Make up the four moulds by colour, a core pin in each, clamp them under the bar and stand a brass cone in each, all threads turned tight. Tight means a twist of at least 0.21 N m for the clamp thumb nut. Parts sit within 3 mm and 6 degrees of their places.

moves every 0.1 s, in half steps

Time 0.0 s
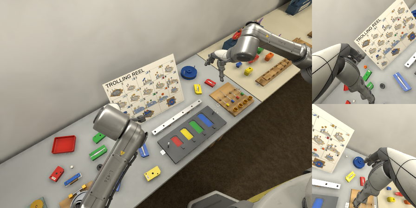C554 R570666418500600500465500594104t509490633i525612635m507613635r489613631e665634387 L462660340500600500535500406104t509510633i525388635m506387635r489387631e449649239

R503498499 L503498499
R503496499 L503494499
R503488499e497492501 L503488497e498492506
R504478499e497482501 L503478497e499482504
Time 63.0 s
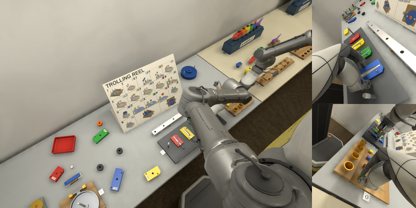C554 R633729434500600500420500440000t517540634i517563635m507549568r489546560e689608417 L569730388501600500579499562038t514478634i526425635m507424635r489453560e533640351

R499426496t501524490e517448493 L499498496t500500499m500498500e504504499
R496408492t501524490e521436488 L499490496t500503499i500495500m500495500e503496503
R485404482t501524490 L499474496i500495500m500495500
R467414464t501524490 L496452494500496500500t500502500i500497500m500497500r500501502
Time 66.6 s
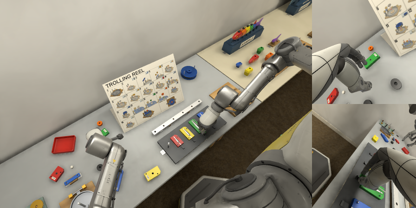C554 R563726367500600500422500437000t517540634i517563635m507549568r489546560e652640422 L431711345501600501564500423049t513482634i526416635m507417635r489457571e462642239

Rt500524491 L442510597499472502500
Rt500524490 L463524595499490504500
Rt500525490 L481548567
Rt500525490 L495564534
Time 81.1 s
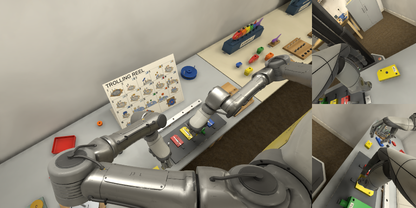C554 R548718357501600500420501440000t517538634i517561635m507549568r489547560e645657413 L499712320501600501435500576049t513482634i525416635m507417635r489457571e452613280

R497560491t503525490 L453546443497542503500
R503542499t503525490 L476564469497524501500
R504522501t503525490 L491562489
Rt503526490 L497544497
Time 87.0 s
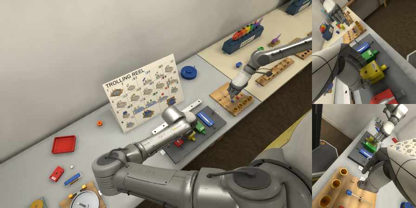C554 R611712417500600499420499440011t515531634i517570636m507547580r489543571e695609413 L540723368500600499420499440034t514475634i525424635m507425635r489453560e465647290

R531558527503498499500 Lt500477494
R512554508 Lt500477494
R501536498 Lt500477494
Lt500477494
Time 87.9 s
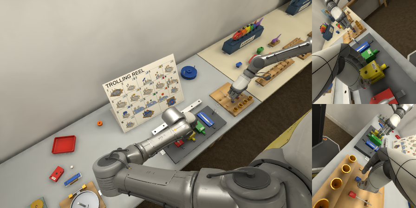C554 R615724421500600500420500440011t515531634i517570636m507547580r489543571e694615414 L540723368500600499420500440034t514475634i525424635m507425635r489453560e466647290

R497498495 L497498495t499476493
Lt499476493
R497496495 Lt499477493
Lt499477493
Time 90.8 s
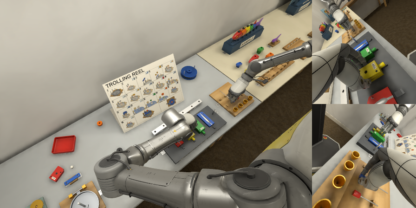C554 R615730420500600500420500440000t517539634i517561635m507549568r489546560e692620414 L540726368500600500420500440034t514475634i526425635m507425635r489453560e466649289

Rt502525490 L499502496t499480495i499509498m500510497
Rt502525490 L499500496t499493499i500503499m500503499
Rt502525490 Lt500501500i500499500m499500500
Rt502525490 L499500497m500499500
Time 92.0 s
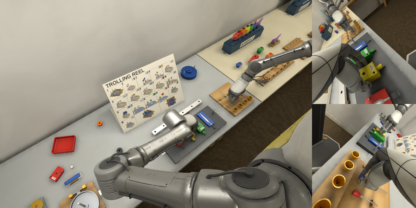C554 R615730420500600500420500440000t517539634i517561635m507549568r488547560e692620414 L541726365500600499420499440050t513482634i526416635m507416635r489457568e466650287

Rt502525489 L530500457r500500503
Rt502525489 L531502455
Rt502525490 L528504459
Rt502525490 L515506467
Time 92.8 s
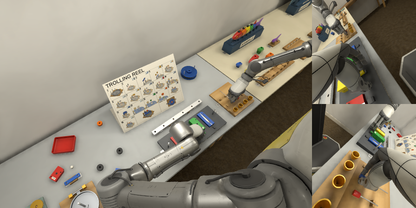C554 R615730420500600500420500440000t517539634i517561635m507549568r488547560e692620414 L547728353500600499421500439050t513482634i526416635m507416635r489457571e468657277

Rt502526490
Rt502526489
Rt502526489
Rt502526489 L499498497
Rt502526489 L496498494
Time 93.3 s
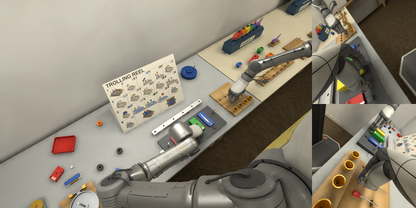C554 R615730420500600500420500440000t517539634i517561635m507549568r488547560e692620414 L547728353500600499421499439050t513482634i526416635m507416635r489457571e468657277

Rt502525489 L494498494
Rt502525489 L494500494
Rt502525489 L496500494
Rt502525490 L497498495
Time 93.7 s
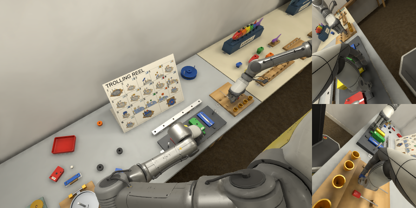C554 R615730420500600500420500440000t517539634i517561635m507549568r488547560e692620414 L546729352500600499421499439050t513482634i526416635m507416635r489457571e467656276

Rt502525490
Rt502525490
Rt502526490
Rt502526490
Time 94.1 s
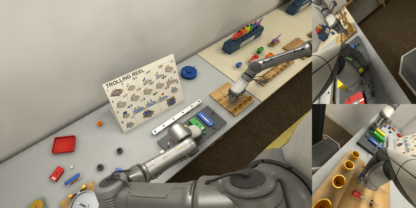C554 R615730420500600500420500440000t517539634i517561635m507549568r488547560e692620414 L545728352500600499421499439050t513482634i526416635m507416635r489457571e467656276

Rt502526489 L497500495
Rt502526489
Rt502526489
Rt501526489
Rt501526489 L499498497
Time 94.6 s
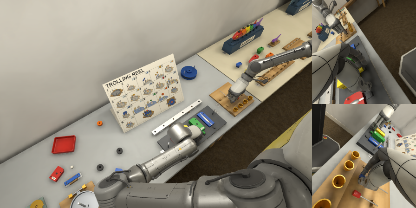C554 R615730420500600500420500440000t517539634i517561635m507549568r488547560e692620414 L545729352500600499421499439050t513482634i526416635m507416635r489457571e467656276

Rt501525489
Rt501525489
Rt501525489
Rt501525490 Lm499501500
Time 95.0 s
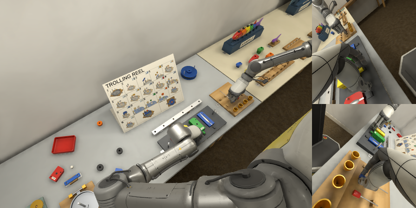C554 R615730420500600500420500440000t517539634i517561635m507549568r488547560e692620414 L545728352500600499421499439050t513482634i526416635m507416635r489457571e467655276

Rt501525490 L497500495
Rt501525490
Rt501526490
Rt501526490
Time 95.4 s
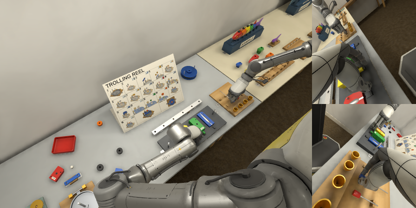C554 R615730420500600500420500440000t517539634i517561635m507549568r488547560e692620414 L545729352500600499421499439050t513482634i526416635m506415636r489457571e467655275

Rt501526490 Lm501502499
R499496497t501526489 L501498498
R499480497t501526489 L503498499
R499458496t501526489 L504498501m500502500
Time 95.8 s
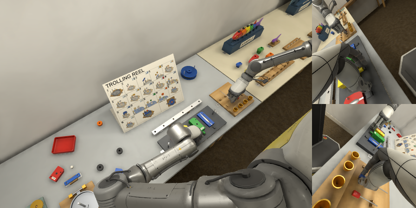C554 R615729420500600500420500440000t517539634i517561635m507549568r488547560e692619414 L545729352500600499421499439050t513482634i526416635m507416635r489457571e467655276

R494432487t501526489e510454501 L506494500
R482416477t501526489e508446502 L507488498m500500501
R461426452t501526489e501460504 L503474497m500499500
R440448426t501526489 L497458495502500501500m500499500
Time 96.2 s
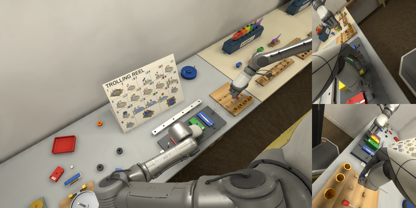C554 R611714415500600501420501440000t517539634i517561635m507549568r488547560e694609414 L546726352500600499421499439049t513482634i526416635m507417635r489457571e467655277

R426474411t501526489 L484434491502504501500
R420492403499502502500t501526489 L466420483500508500500
R416498402t501526489 L431440467500516500500
R418500400t501526489 L402470452498524499500
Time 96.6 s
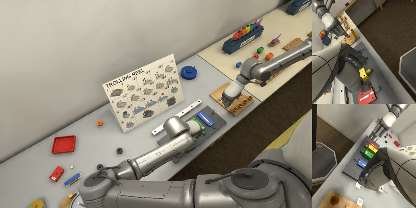C554 R594711396500600500420500440000t517539634i517561635m507549568r488547560e688617417 L538712348499600500417500445049t513482634i526416635m507417635r489457571e459640274

R422506404t501526489 L385488444498528499500
R427518414499502502500t501526489 L380494443498530499500
R449542437t501526489 L379498445498530499500
R473564466t501526489 L380498447500530500500
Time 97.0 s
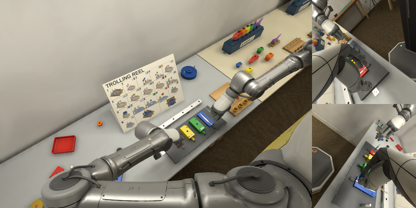C554 R578715378500600500420500441000t517539634i517561635m507549568r488547560e678637416 L513711337500600500407500464049t513482634i526416635m507417635r489457571e451613267

R492564485t501526489 L381498445500530500500
R502548494t501526489 L384498444498530499500
R503524499t501526489 L384498444497530501500
Rt501526489 L382498443497530501500e502490475
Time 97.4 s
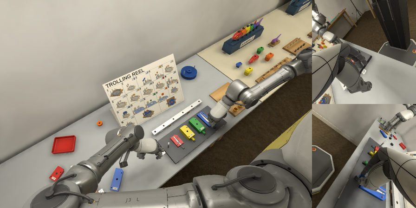C554 R577726377500600500419500441000t517539634i517561635m507549568r488547560e676645414 L488711325500600501401500485049t513482634i526416635m507417635r489457571e450607257

Rt501526489 L382500443497530501500e501492484
Rt501526489 L383500446497528501500e501500490
R503500499t501526489 L385506446497528501500e501508498
Rt501526489 L394516451497528501500e500518513
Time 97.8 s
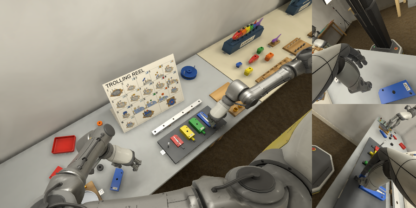C554 R577726377500600500419500441000t517539634i517561635m507549568r488547560e676645413 L463711314501600501400500506049t513482634i526416635m507417635r489457571e451606253

Rt501526489 L424542463497520501500e500534525
Rt500526489 L457564478499510502500e500544532
Rt500526489 L482566490e502550526
Rt500526489 L497548497499502502500e503536522
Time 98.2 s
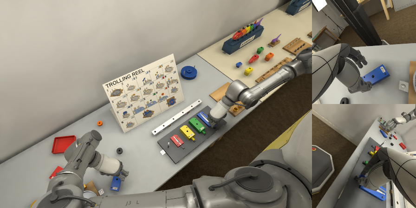C554 R577726377500600500419500441000t517539634i517561635m507549568r488547560e676645413 L451723309501600501401501516049t513482634i526416635m507417635r489457571e451614258

Rt500526489 L503524499e503522511
Rt500526489 Le500510506
Rt500526489
Rt500526489
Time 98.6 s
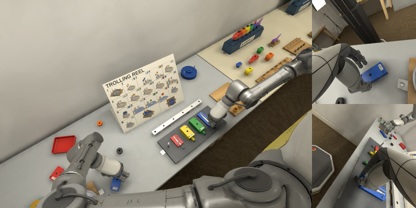C554 R577726377500600500419500441000t517539634i517561635m507549568r488547560e676645414 L451726309501600500401500516049t513482634i526416635m507417635r489457571e451616259

Rt500526489
Rt500526489
R502500501t500526489
R504500501t500526489
R504500499t500526489
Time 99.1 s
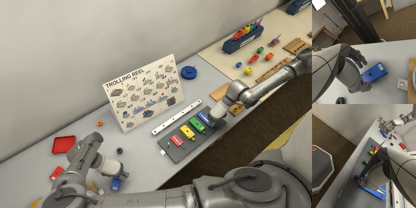C554 R577726377500600500419500441000t517539634i517561635m507549568r488547560e676645414 L451726309500600500401500516049t513482634i526416635m507417635r489457571e451616259

Rt500526489
Rt500526489
Rt500526489
R503500499501496498500t500526489 L504506499
R502504501497490495500t500526489 L504518499499500502500
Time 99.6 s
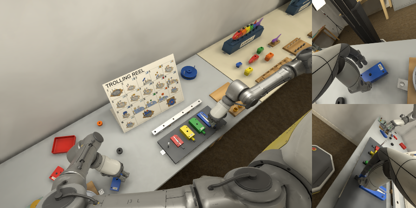C554 R578726377500600500420500440000t517539634i517561635m507549568r488547560e675645414 L451727309500600500401500516049t513482634i526416635m507417635r489457571e451617259

R500508500496490494500t500526489 L503528499t500497500i500503500m500503500
R500508500495494496500t500526489 L502530501t501495500i500504500m500505500
R500506500495500496500t500526489 L504524499i500504500
R503504499495506496500t500526489 Lt501496500i500504500m500505500
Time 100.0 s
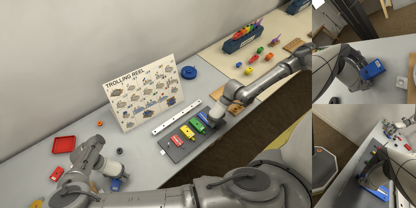C554 R577728377504600497423501436000t517539634i517561635m507549568r488547560e671643417 L451733309500600500401500516041t514478634i526420635m507421635r489457571e452621261

R503500499495510496500t500526489 Lt500497500i500504500m500505500
R503498499495512496500t500526489 Lt500497500i500504500m500505500
R502500501497512497500t500526489 Lt500502500i500504500m500499500
R502500501497512497500t500526489 Lt500499500i500499500m500501500
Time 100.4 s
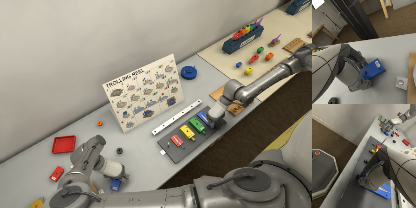C554 R578728377506600493418501443000t517539634i517561635m507549568r488547560e672644416 L452733309500600500401500516038t514478634i526424635m507424636r489457571e452621261

R500500500t500526489 Lt501489498i499503499m500506498r500500499
R503502499500498500500t500526489 Lt502478495i498508498m499511496r500500497
R503504499501494503500t500526489 Lt503472492i498513497m499514495
Rt500526489 Lt502474493r500500497
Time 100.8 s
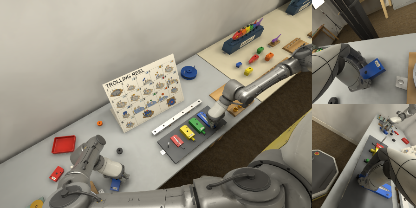C554 R578729377506599492418501443000t517539634i517561635m507549568r488547560e672644416 L451733309500600500401500516035t514475634i525424635m507425635r489457569e452621261

R503498499500500500500t500526489 Lt502474493i499513497r500500497
Rt500526489 Lt502474493r500500497
Rt500526489 Lt502474492i499512497r500500497
Rt500526489 Lt502474492r500499497
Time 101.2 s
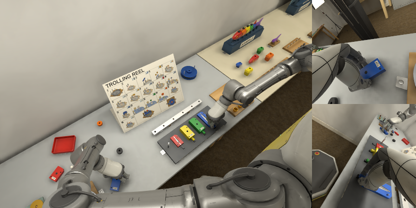C554 R578729377506599492418501443000t517539634i517561635m507549568r488547560e672644416 L452733309500600500401500516034t514476634i525425635m507425635r489456565e452621261

Rt499520492i503481492 L502494501t502474493r500499497
Rt499507498i501493498 L502478501t501475493r500499497
Rt500499500i500501500 L503456499t501475494r500499498
L508428502500498500500t501476494i499511498r500499499e494448487
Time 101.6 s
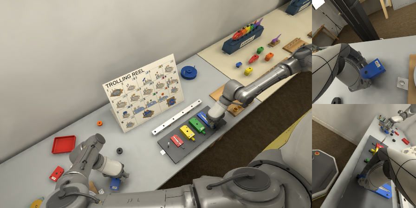C554 R578729377506599492418501443002t516537634i517562636m507549568r488547560e672644416 L451729309500600500401500516034t514476634i526425635m507425635r489455561e452618259

Ri500501500 L518408508500496500500t501476494m500512496r500498499
Rt500500499 L541412528500492500500t501476493
Rt500498500i500502500 L569432545500488500500t501476493
R502496501t499494500i499506499m500499503r500499503 L589460562498482499500t501476493
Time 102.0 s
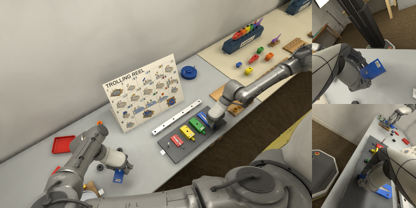C554 R578729377506599492418501443004t516536634i517564636m507549568r488547560e672644415 L460712314499600500401499511034t514476634i526425635m507425635r489453560e451607255

R502492501t499494500i499507499m500498505r500499506 L601484570499480497500t501476494e498504533
R502480501t499496500i499505500m500499508 L608496575501480498500t501477494e498510546
R502464501t500499500r501499506 L609500573503478499500t501477494e499508554
R509440505m500500505r501498505 L609498573503478499500t501477494e501516555
